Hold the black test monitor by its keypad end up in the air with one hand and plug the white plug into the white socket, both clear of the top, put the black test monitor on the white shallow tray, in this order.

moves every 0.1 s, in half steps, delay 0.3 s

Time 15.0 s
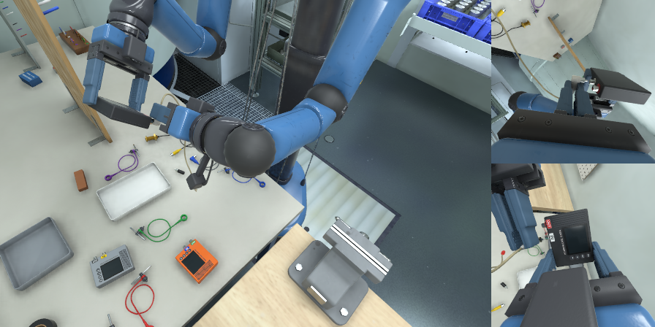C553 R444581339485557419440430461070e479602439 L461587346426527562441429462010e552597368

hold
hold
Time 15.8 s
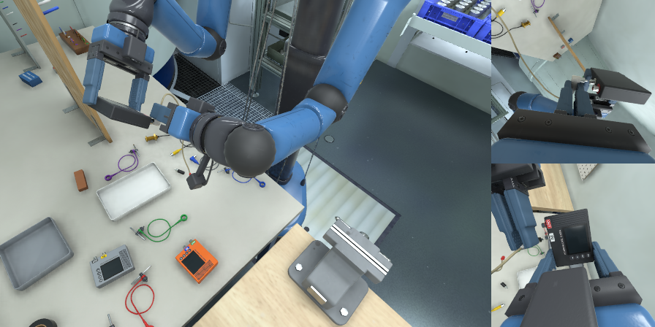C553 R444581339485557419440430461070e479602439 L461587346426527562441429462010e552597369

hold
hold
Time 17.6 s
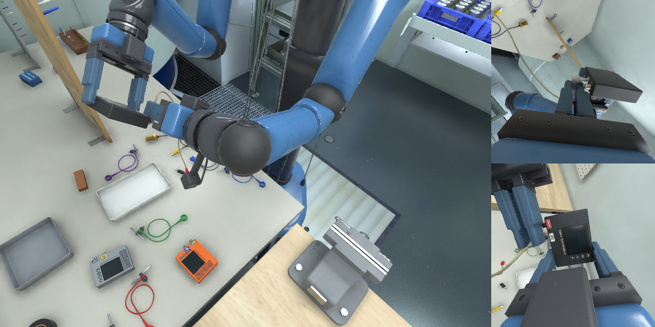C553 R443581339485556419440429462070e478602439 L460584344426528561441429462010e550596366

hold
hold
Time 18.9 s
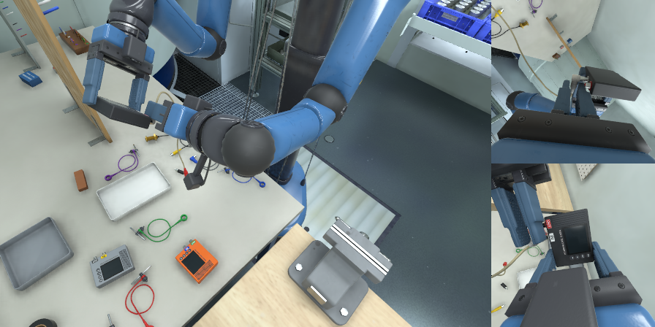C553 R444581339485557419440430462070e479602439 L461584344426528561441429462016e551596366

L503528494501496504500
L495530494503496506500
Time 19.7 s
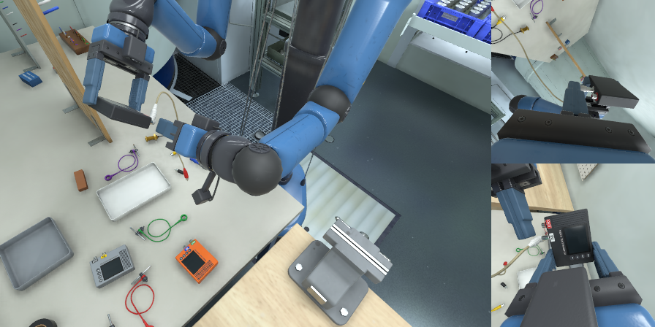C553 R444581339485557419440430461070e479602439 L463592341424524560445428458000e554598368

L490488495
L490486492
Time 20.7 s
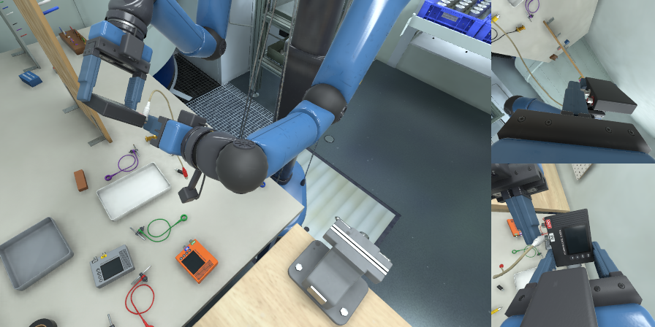C553 R442580339482554418440428465070e478602439 L458589340425525561443428459000e550595365

L508508506
L510510508
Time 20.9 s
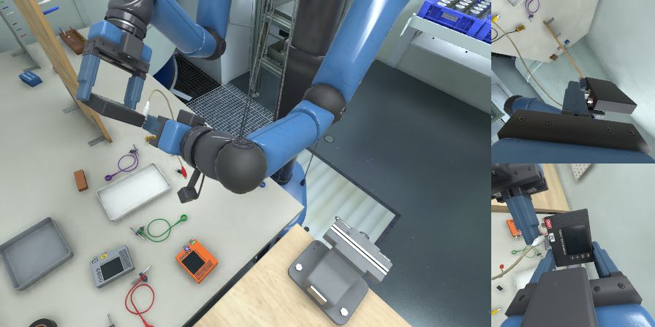C553 R442579339482554418440428465070e478602439 L458589340425526561443428460000e550595365

L510510508
L507508505
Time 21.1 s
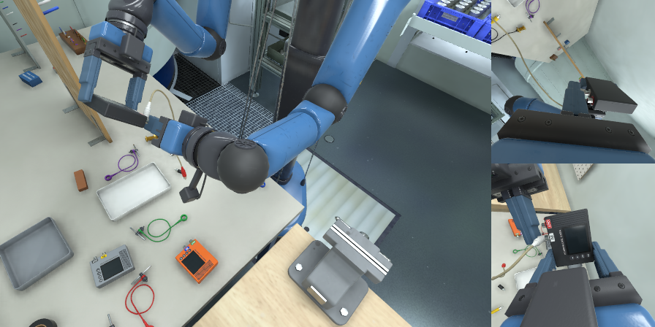C553 R442580339483555418440429464070e478602439 L458589340424525560443428459000e550596366

L504504502
hold
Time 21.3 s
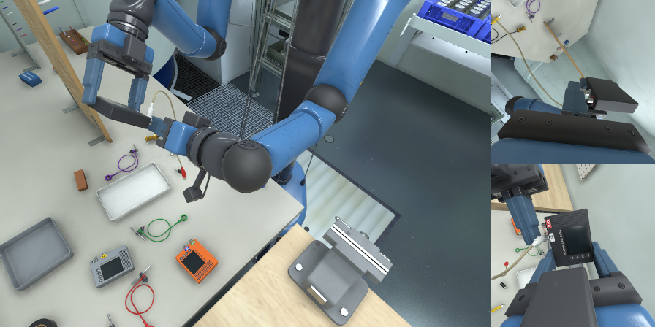C553 R443581339485557419440429462070e479602439 L459591341424525560444428459000e552597367

hold
L516498497
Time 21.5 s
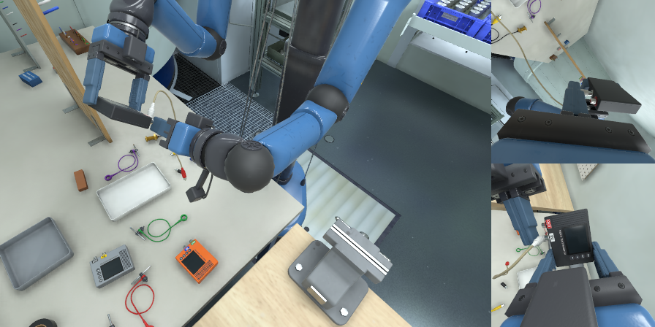C553 R444581339485557419440430461070e479602439 L460591342423524560445428459000e552597368

L533496492499498499500
R500500503 L556496484496496496500
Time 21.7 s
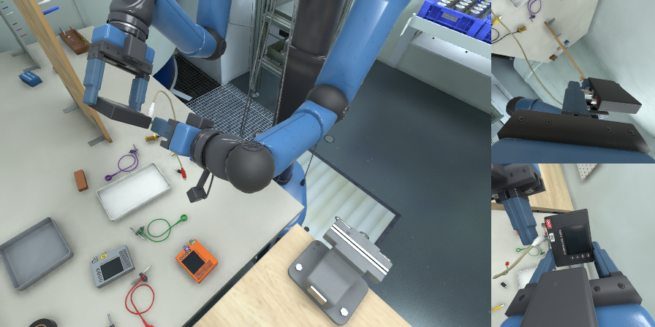C553 R444581339485557419440430461070e479602439 L460592342423524560445428458000e553597368

R498502507501500501500 L578496478492494494500
R490512522508502500500 L590498475486490488500
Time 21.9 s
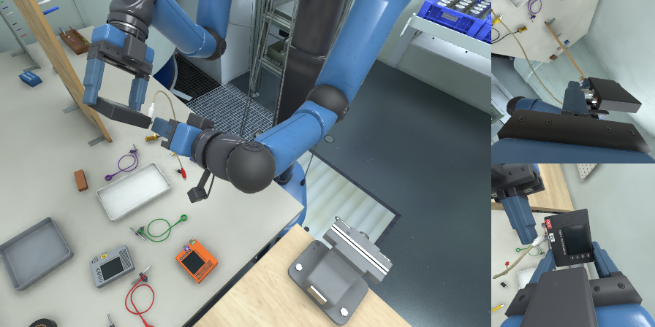C553 R443581339485557419440430461070e479602439 L461592342423524560445428458000e553598368

R480526540514504498500 L592500473481486482500
R469542558524504497500 L579500471478482479500
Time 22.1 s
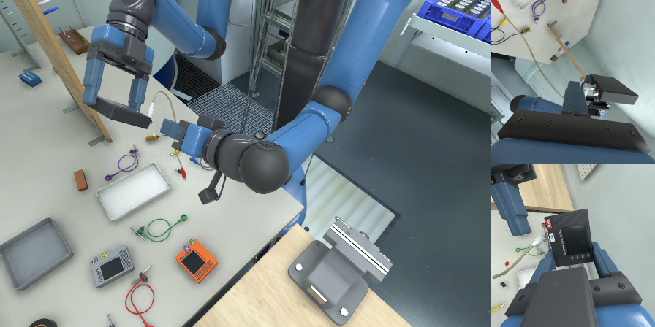C553 R443581339485557419440430461070e479602439 L467591340423526558444428458000e556599369

R464556570533506495500 L558502469476478476500
R460566572534508490500 L520502468472476475500
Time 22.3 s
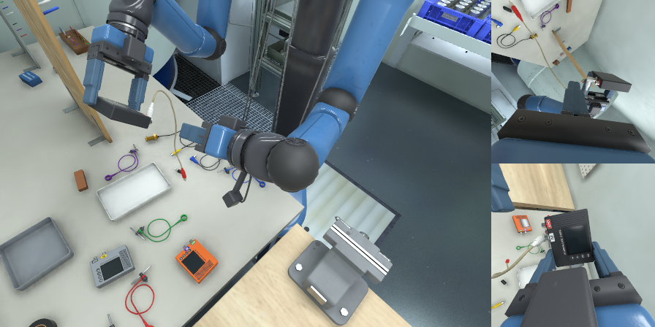C553 R442583341485559421441431460070e478602440 L477591337422532553443428460000e560600371

R460574566533510489500 L486504470470476473500
R463580558530508486500 L459504473473478473500
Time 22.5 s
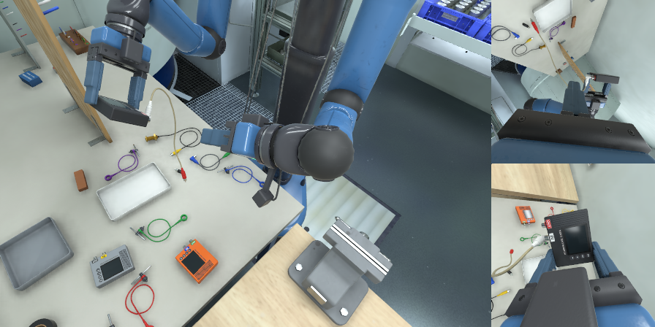C553 R439587347484566426439435455070e478603442 L487591334421542545440430461000e564602372

R468584551526508484500 L444504477476480476500
R473588541524506481500 L454502485481484482500
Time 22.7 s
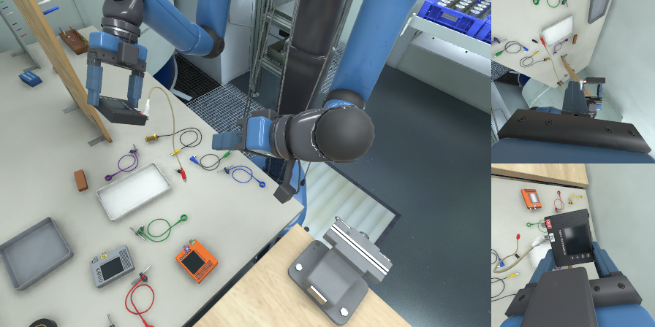C553 R435595355484575436436443449070e477603443 L490591330422554532437432463000e564602373

R479592530521504481500 L474500492486490488500
R483594520521502478500 L489498497493494495500
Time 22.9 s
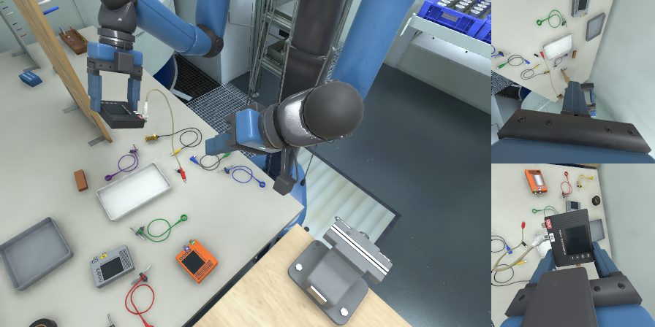C553 R431603362487583446432453444070e476603445 L486592327426565519433435464000e561601372

R487594512522502477500 L499498499
R490594501522500480500
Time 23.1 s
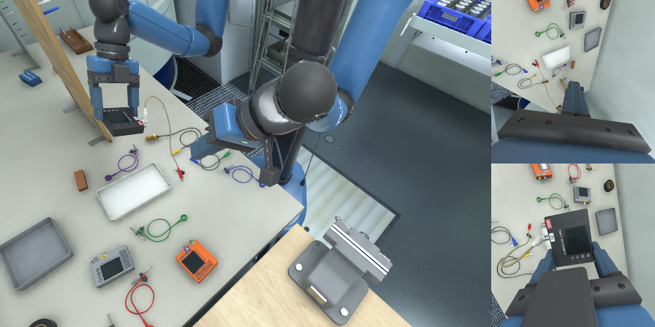C553 R427614366491588454427463442070e476604446 L480592325430571510431437465000e557600371

R492594494521500481500
R495588488515500484500
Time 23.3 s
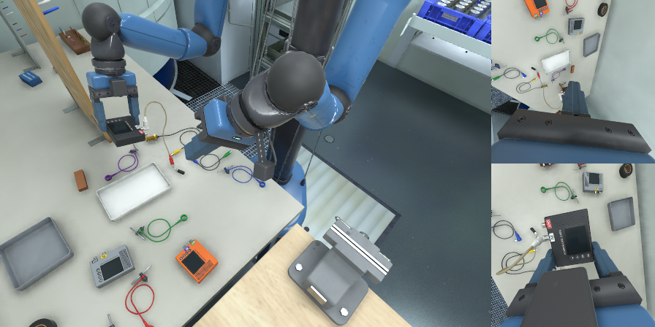C553 R425625369499592462424474440070e474603446 L478592325432573506430438465000e556599371

R495578486511500488500
R496558487505500493500
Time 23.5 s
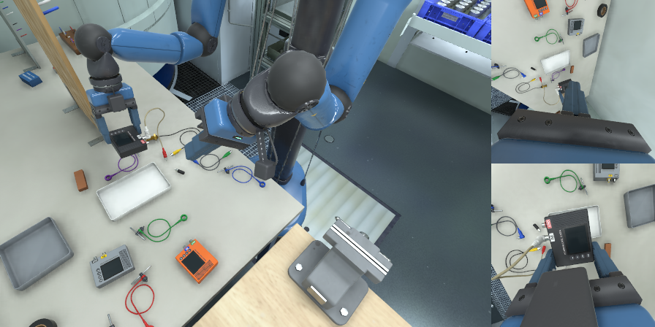C553 R424635369506595470422486439070e472602444 L479592324432573506430438465000e556599371

R499534490500500497500
R502514496
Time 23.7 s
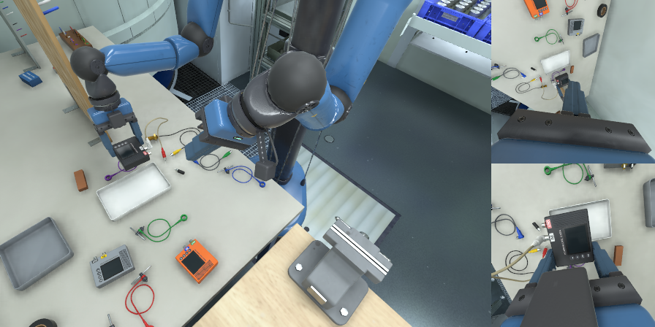C553 R423646368513596477422495438070e469601440 L478592324432573506430438465000e556599371

R500502500
hold
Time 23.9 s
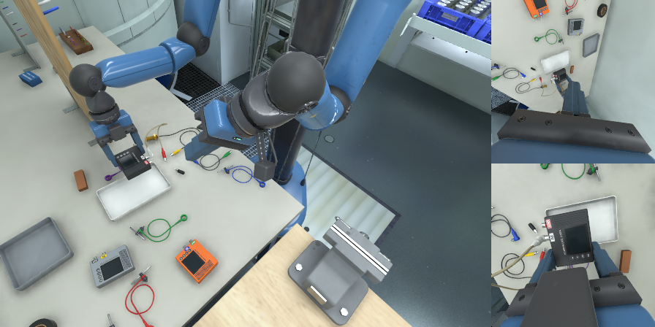C553 R423653366516596479422500438070e467599438 L478592324432573506430438465000e556599371

hold
R500498500
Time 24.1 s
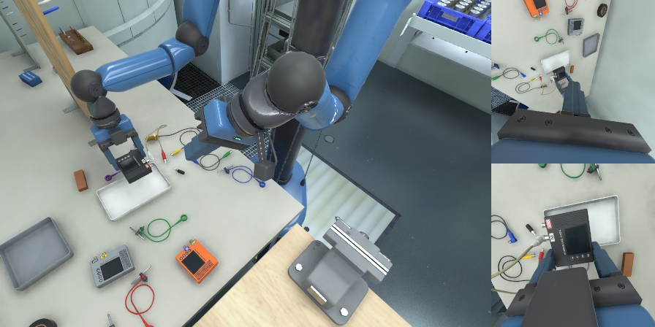C553 R423655366517596479422500438070e467599438 L478592324432573506430438465000e556599371

L500500500
R501502499
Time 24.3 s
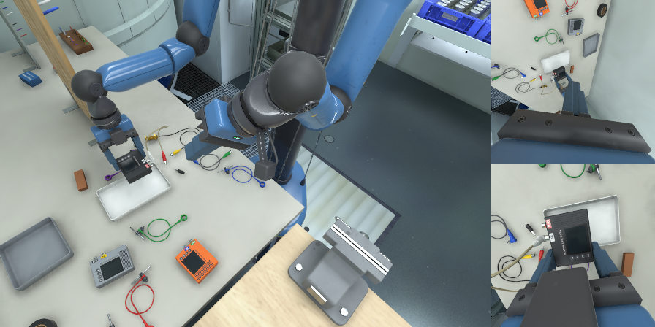C553 R423655366516596479422500438070e467599438 L479592324432573506430438465000e556599371

R502510493
R502522485
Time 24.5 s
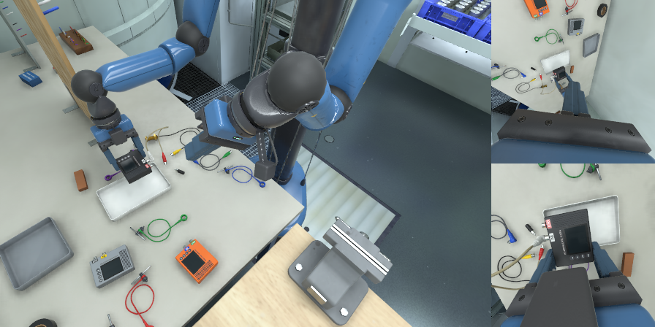C553 R423655366516596479422500438070e467599438 L478592324432573506430438465000e556599371

R503536476
R503546476501500499500
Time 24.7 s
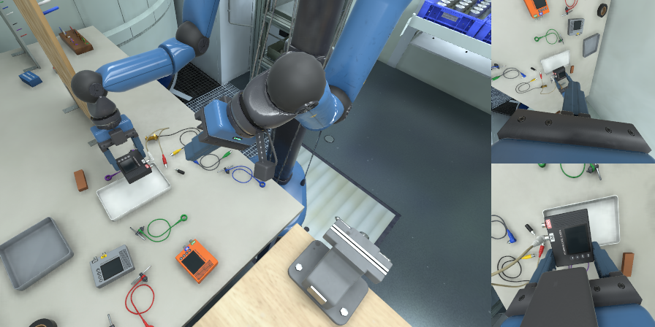C553 R423656365516596479422500438070e467599438 L478592324432573506430438465000e556599371

R502548479
R502544485
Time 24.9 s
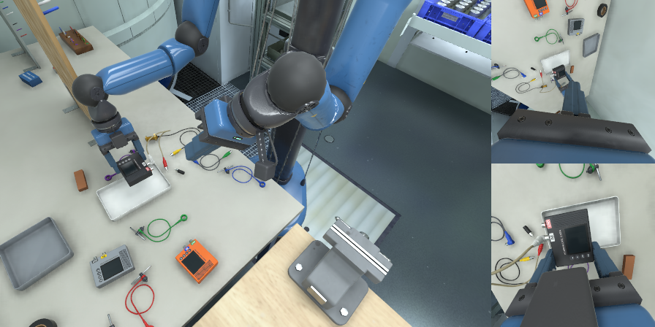C553 R423658364516596479422500438070e466598436 L479592324432573506430438465000e556599371

R502538490
R502530496
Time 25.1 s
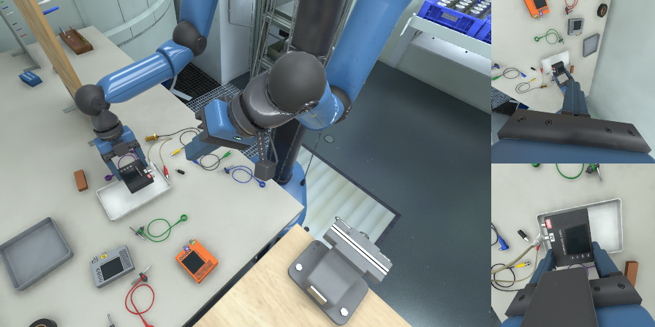C553 R423664361517596480422500438070e465597434 L479592324432573506430438465000e556599371

R500520500
R501514501
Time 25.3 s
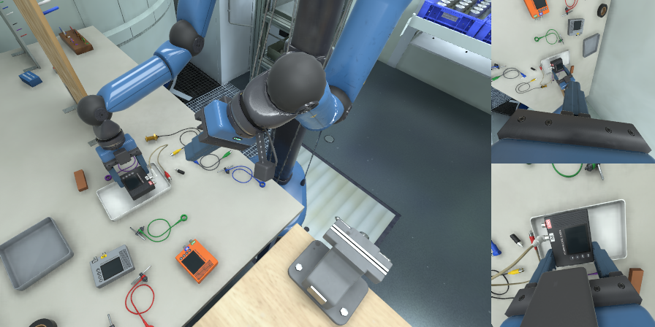C553 R423669359517596480422501438070e463595431 L478592324432573506430438465000e556599371

R500508500
R500504500
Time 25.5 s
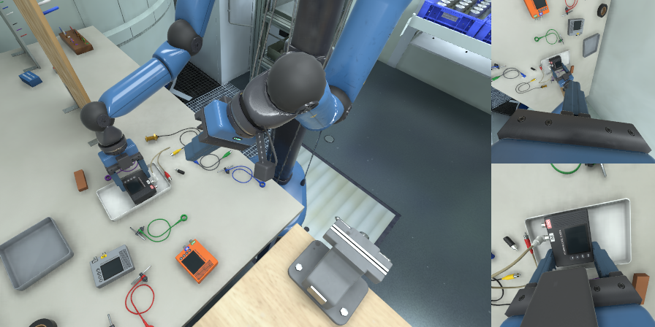C553 R424673358517596480422501438070e463595430 L478592324432573506430438465000e556599371

hold
hold
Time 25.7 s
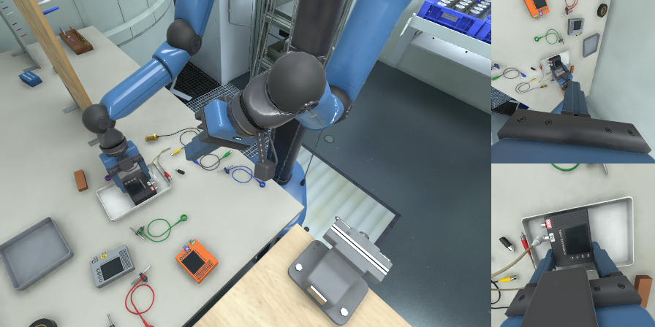C553 R424675359517596480422500438070e462594430 L478592324432573506430438465000e556599371

R501500501501500501513
hold
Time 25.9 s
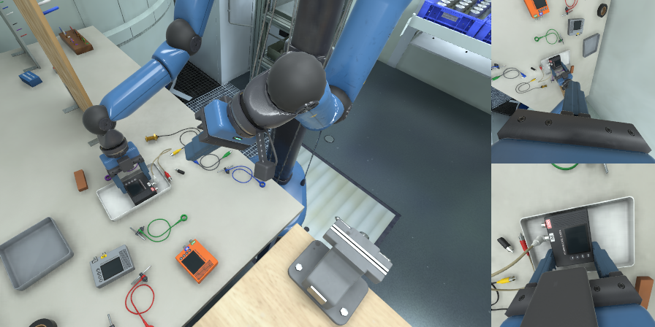C553 R423675358517596479422500438070e462594429 L478592324432573506430438465000e556599371

hold
hold
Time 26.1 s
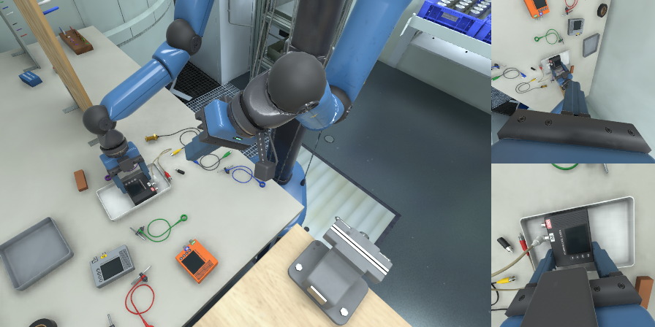C553 R423675358517596479422500438070e462594429 L479592324432573506430438465000e556599371

hold
hold
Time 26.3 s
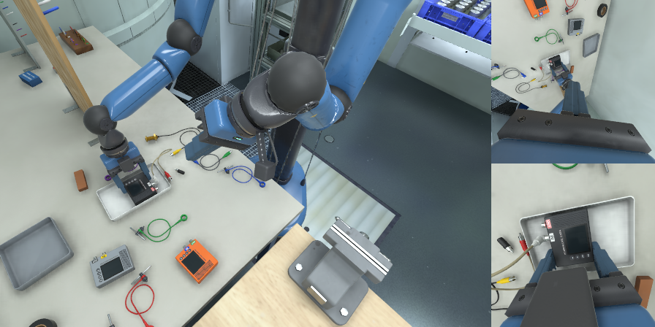C553 R424675358516597480422500438070e462594429 L478592324432573506430438465000e556599371

R499498501
R499492501
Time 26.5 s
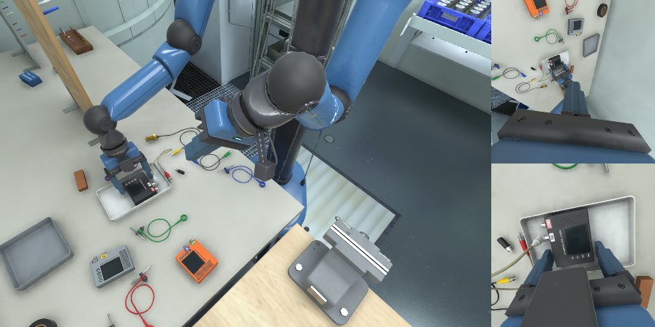C553 R424675358516597480422500438083e462594429 L478592324432573506430438465000e556599371

R498482504
R495468507
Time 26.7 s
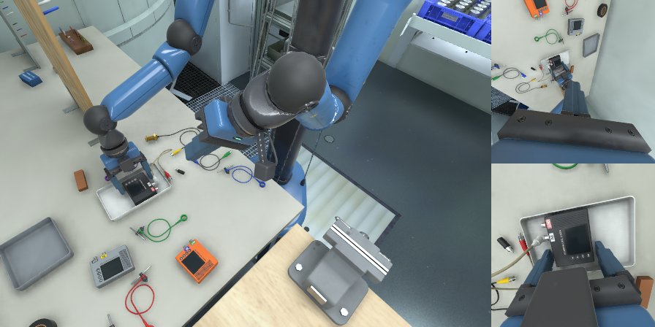C553 R424675358516597480422500438083e462594429 L478592324432573506430438465000e556599371

R492454510
R489440512
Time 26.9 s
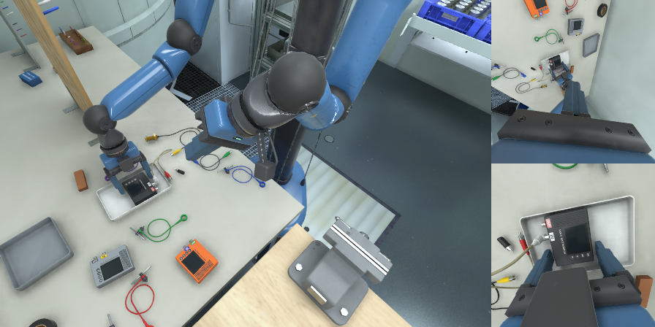C553 R423674359516597480422500438083e462594430 L478592324432573506430438465000e556599371

R488430516
R488424516
